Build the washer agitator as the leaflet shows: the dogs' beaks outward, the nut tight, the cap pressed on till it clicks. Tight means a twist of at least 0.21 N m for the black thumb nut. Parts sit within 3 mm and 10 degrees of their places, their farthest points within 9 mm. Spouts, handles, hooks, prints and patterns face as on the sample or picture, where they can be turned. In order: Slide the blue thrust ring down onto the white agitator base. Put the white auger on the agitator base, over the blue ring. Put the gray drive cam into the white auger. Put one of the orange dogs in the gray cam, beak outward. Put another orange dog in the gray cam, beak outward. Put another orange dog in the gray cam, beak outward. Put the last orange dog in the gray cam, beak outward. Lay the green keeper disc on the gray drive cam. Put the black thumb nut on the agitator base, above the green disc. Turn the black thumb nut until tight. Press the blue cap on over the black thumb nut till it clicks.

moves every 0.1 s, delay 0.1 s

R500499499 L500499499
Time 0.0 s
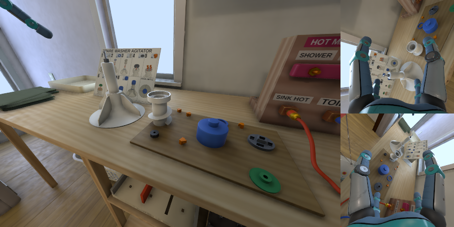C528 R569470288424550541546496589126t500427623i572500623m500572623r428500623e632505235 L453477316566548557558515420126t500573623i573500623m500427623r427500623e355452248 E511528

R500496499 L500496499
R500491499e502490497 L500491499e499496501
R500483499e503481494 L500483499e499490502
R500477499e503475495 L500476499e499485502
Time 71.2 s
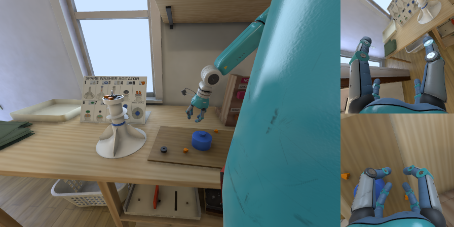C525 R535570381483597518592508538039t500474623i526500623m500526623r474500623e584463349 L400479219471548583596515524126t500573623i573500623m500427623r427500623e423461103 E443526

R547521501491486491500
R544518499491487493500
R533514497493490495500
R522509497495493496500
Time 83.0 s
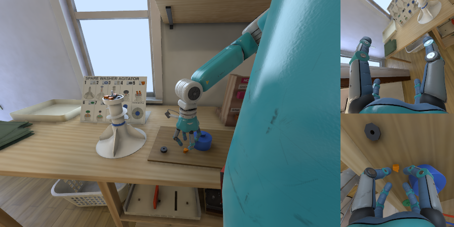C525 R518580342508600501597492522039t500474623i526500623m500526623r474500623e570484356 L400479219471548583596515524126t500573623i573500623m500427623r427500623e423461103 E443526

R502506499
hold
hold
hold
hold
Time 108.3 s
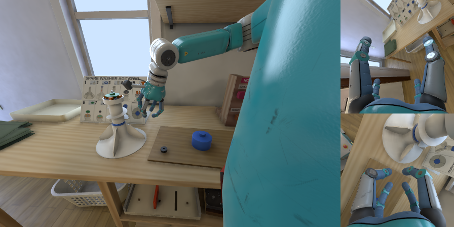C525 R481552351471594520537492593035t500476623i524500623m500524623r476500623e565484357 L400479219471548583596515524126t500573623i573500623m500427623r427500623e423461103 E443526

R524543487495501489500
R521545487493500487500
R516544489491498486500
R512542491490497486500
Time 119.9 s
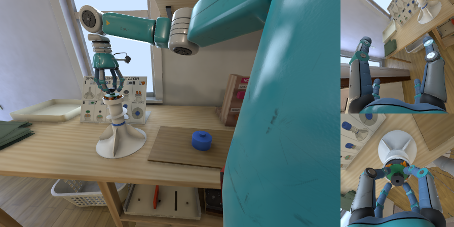C525 R440528365499600500520501402041t500473624i527500623m500527623r473500623e511485351 L400479219471548583596515524126t500573623i573500623m500427623r427500623e423461102 E443526

R500498500500445500500
R501498500500445500500
R501498500500445501500
R501499499500444501500
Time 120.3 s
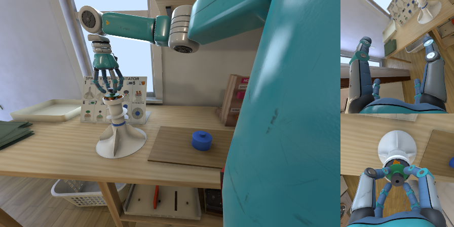C525 R440528365499600500585501447041t500473624i527500623m500527623r473500623e511483352 L400479219471548583596515524126t500573623i573500623m500427623r427500623e424461102 E443526

R501499499501445500500
R500499500501445500500
R500498500500445500500
R501498500500445500500
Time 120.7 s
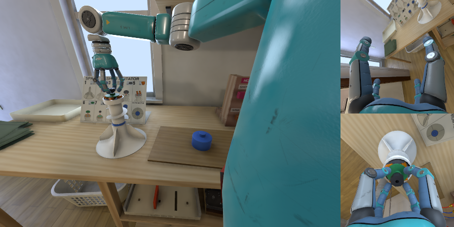C525 R440528365499600500597501525041t500473624i527500623m500527623r473500623e511482352 L400479219471548583596515524126t500573623i573500623m500427623r427500623e424461102 E443526

R501498500500444500500
R501499499500445500500e500501500
R500499499500445501500
R500499499500445501500
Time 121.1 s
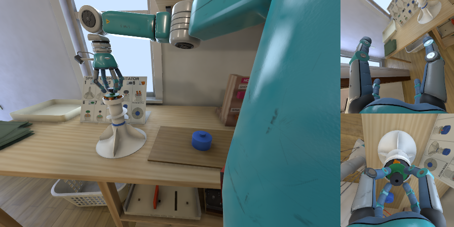C525 R440528365499600500548500588041t500473624i527500623m500527623r473500623e511481352 L400479219471548583596515524126t500573623i573500623m500427623r427500623e424461103 E443526

R501498500500445500500
R501498500501444500500
R501499500501444500500
R501499500500445500500
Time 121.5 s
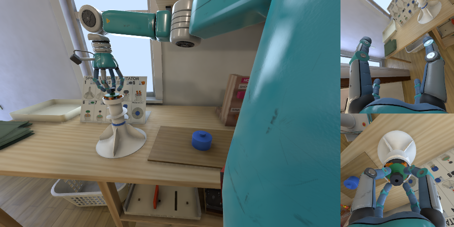C525 R440528366499600501468499595041t500473624i527500623m500527623r473500623e512480353 L400479219471548583596515524126t500573623i573500623m500427623r427500623e424461103 E443526

R500498499500445500500
R500498499500456500500t500509500i491500500m500491500r508500500
R501499499500473500500t500513500i487500500m500487500r512500500
R501499500500488500500t500509500r512500500
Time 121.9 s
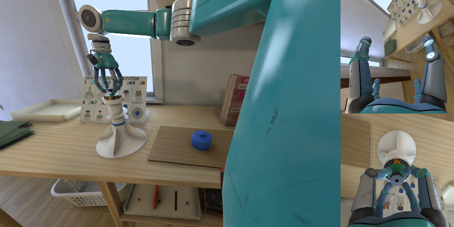C525 R440528365499600500419499559029t500480624i522500624m500522624r478500624e512479353 L400479219471548583596515524126t500573623i573500623m500427623r427500623e424461103 E443526

Rt500502499i493500499m500493499r506500499
Rt500507497i492500497m500492497r507500497
Rt500517491i479500488m500480488r519500489
Rt500525486i469500479m500470480r529500481
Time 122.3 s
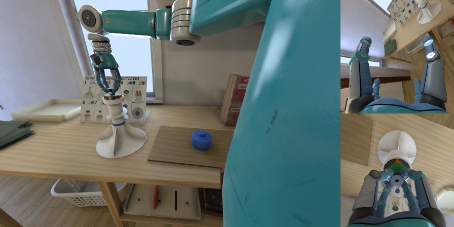C525 R440528365499600500417499556023t500482624i518500624m500518624r482500623e512479353 L400479219471548583596515524126t500573623i573500623m500427623r427500623e424461103 E443526

R500500500500505500500t500528482i465500473m500465474r534500475
R500501500500512500500t500529481i464500472m500464472r535500474
R500502500500526500500i463500471m500464471r535500473
R500502500500542500500t500529480i463500470m500463470r536500472
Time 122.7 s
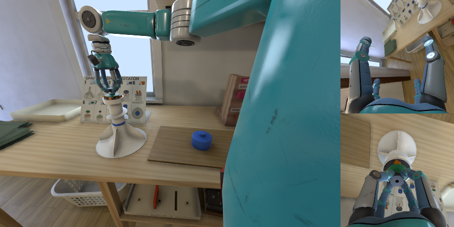C525 R440528365499600500429499571021t500483623i517500623m500517623r483500623e511479353 L400479219471548583596515524126t500573623i573500623m500427623r427500623e423461103 E443526

R500502500500552500500
R500502500500556500500t500530479i462500469r537500471e500508499
R500502500500557500500m500462469r537500470
R500502500500556500500i462500468m500461468r538500469
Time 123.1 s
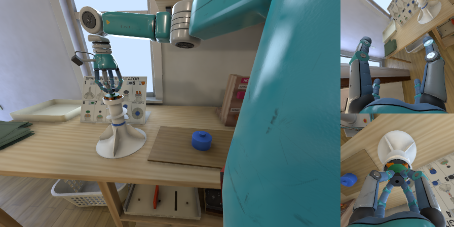C525 R440529365499600500501500600021t500483623i517500623m500517623r483500622e511482352 L400479219471548583596515524126t500573623i573500623m500427623r427500623e423461103 E443526

R500501500500556500500t500530478
R500501500499557500500
R500501500499557500500
R500501500500557500500t500531478i461500466m500461466r539500468
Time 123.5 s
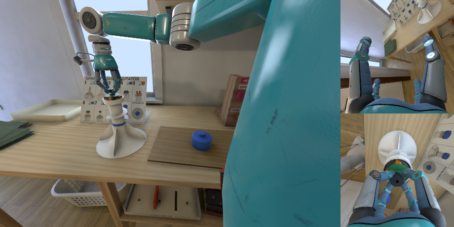C525 R440528365499600500574501568021t500483623i517500623m500517623r483500622e511483352 L400479219471548583596515524126t500573623i573500623m500427623r427500623e423461103 E443526

R500501500500557500500
R500501500500557500500t500531477m500460465r539500466
R500501500500556500500
R500501500499557500500
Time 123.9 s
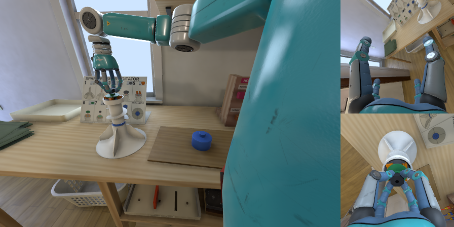C525 R440529365499600501600501491020t500483623i517500623m500517623r483500622e511483352 L400479219471548583596515524126t500573623i573500623m500427623r427500623e423461103 E443526

R500501500499557500500
R500501500500557499500
R500501500500557499500i460500465
R500501500500557500500
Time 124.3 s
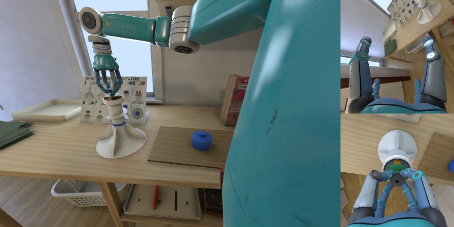C525 R440529365499600501561501421020t500483623i517500623m500517623r483500622e511484352 L400479219471548583596515524126t500573623i573500623m500427623r427500623e423461103 E443526

R500501500500557500500
R500501500499556500500
R500501500499556500500e499509498
R500501500500557500500
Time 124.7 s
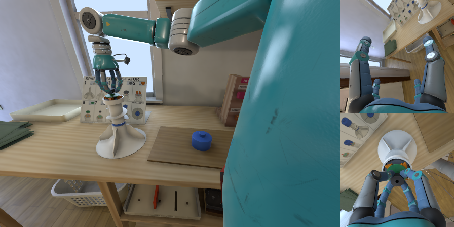C525 R440528365499600500484500401020t500483623i517500623m500517623r483500622e511486351 L400479219471548583596515524126t500573623i573500623m500427623r427500623e423461103 E443526

R500501500500557500500
R500501500500557500500
R501501501499557500500
R501501501499557500500
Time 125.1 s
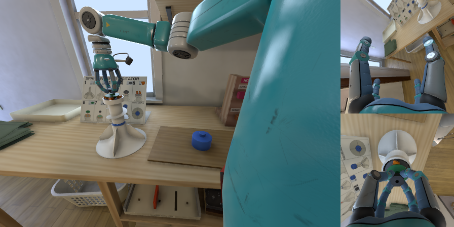C525 R440528365499600500416499445020t500483623i517500623m500517623r483500622e510488351 L400479219471548583596515524126t500573623i573500623m500427623r427500623e423461103 E443526

R501501501500545500500m500459464
R501501501500523500500
hold
hold
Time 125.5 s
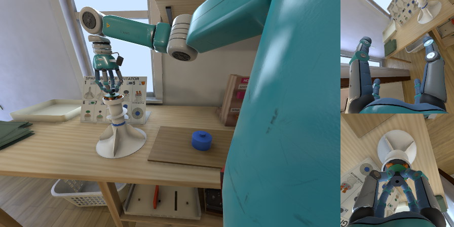C525 R440528365499600500402499483020t500483623i517500623m500517623r483500622e510489351 L400479219471548583596515524126t500573623i573500623m500427623r427500623e423461103 E443526

Rt500525484i466499475m500466475r532499477
Rt500509496i487500494m500487494r513500494
Rt500499500i501500500m500501500r499500500
Rt500498500i502500500m500502500r498500500
Rt500497500i502500500m500503500r497500500
Rt500497500i503500500m500503500r497500500
Rt500495499i505500499m500505499r495500500
